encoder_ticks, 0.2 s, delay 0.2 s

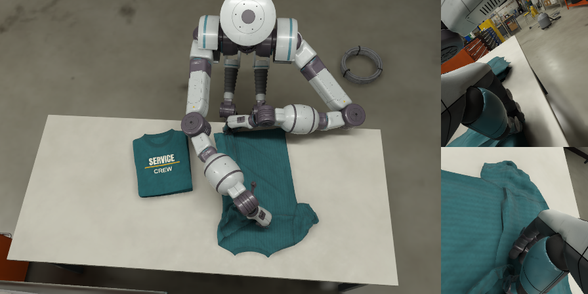R joints 120 4 -72 46 82 -81 -28, 936 84 841, -12 -29 -95, 37 88 -31, 34, tips 21 30 153, 30 84 155, 6 85 154. L joints 95 46 -67 137 77 -53 -2, 480 -59 835, 2 -26 -97, -7 96 -26, 0, tips 19 -49 154, 31 -63 155, 6 -63 154. Torso joints 277. Base. Camera 1399 15 2638, -41 -6 -91, -8 100 -3
3409,2097,1230,2567,2978,1128,1724,34,21,30,153,30,84,155,6,85,154,3133,2575,1289,3605,2920,1446,2028,0,19,-49,154,31,-63,155,6,-63,154,277,0,0,2048

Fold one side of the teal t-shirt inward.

3409,2103,1235,2576,2979,1130,1726,40,21,26,153,30,89,155,6,90,155,3134,2575,1289,3605,2919,1446,2029,0,25,-84,139,28,-40,144,7,-54,149,277,0,0,2048
